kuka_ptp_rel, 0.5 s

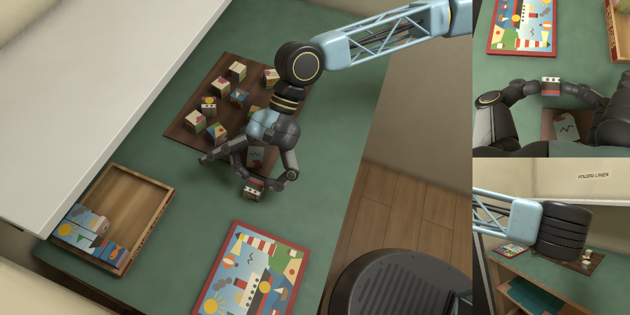R joints 57 101 77 108 -72 56 30, 645 128 61, -9 63 -77, 99 17 3, 37, tips 0 -31 158, 30 125 157, 0 29 160, -30 124 157. Torso joints 619. Camera 482 459 738, 29 -45 -84, -83 -56 1

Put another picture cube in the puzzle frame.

PTP_REL {A1 -0.15, A2 1.25, A3 -0.66, A4 -0.72, A5 -1.07, A6 -0.23, A7 -0.47}
GRIP(36.1)
SET_thumb({thumb_x 0.0, thumb_y 1.6, thumb_z 0.0})
